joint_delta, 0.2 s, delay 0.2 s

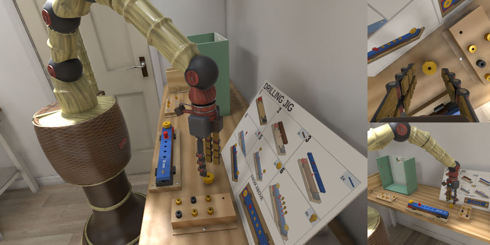R joints 21 33 28 70 0 50 -4, 667 -241 71, -1 0 -100, -29 -96 0, 52. Torso joints 259. Base. Camera 777 -727 488, -29 83 -47, 96 26 -12

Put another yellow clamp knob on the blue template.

R501522511494501474511500 B500500500
